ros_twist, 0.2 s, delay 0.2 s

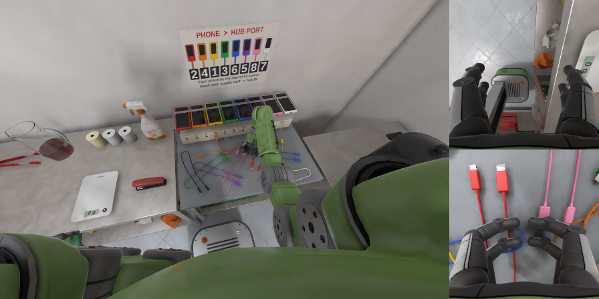R 495 -250 2, -20 13 -97, 55 84 0, 11, tips 18 -13 131, 18 14 130, -18 13 130, -18 -13 130. L 171 555 89, 0 0 -100, 100 -3 0, 126, tips 18 74 147, 18 -74 147, -18 -74 147, -18 74 147. Base. Camera 99 -13 741, 52 -11 -85, -20 -98 0

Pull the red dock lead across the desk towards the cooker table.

right_twist: {linear: {x: 0.002, y: 0.000, z: -0.001}, angular: {x: 0.00, y: 0.00, z: 0.00}}
right_gripper: {position: 0.000}
right_thumb: {thumb_x: 0.000, thumb_y: 0.025, thumb_z: 0.000}
right_index: {index_x: 0.000, index_y: -0.026, index_z: -0.001}
right_middle: {middle_x: 0.000, middle_y: -0.022, middle_z: 0.002}
right_ring: {ring_x: 0.000, ring_y: 0.022, ring_z: 0.002}
left_twist: {linear: {x: 0.002, y: 0.000, z: -0.001}, angular: {x: 0.00, y: 0.00, z: 0.00}}
left_gripper: {position: 0.126}
left_thumb: {thumb_x: 0.000, thumb_y: 0.000, thumb_z: 0.000}
left_index: {index_x: 0.000, index_y: 0.000, index_z: 0.000}
left_middle: {middle_x: 0.000, middle_y: 0.000, middle_z: 0.000}
left_ring: {ring_x: 0.000, ring_y: 0.000, ring_z: 0.000}
cmd_vel: {linear: {x: 0.000, y: 0.000}, angular: {z: 0.00}}
